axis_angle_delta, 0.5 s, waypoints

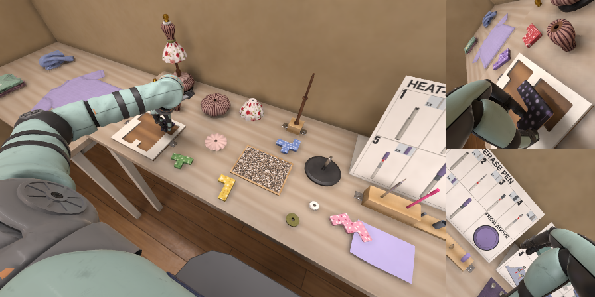R 399 -525 306, 0 0 -100, 100 0 0, 81, tips 13 -10 103, 18 89 104, 3 89 105. L 436 484 52, -7 -8 -99, -6 -99 9, 11, tips 13 -22 104, 13 -54 105, 5 -37 54. Base. Head 29 48. Camera 99 38 566, 53 32 -79, 48 -87 -4

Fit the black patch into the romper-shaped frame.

right position: 0.0 0.0 0.0; thumb: 0.0 0.0 0.0
left position: 1.8 -0.2 -0.6; rotation: 0.64 -0.69 0.34 6.6; gripper: 0.0; thumb: 0.1 -1.2 -0.3; index: 0.2 1.0 -0.3; middle: 0.0 -0.1 -0.1
base: 0.0 0.0 0.0
